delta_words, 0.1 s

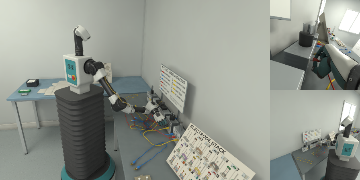R 288 801 1221, 49 83 -26, 13 -36 -92, 0, tips 15 36 105, 19 56 107, 7 45 62, -10 43 56, -22 42 51. Base. Camera 846, 1 37 93, 100 -4 0

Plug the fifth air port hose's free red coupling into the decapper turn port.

R left 2 down 1 near 1 ccw 3 tipleft 2t500506497i501494497m500500500r500500500l500500500 B500500500
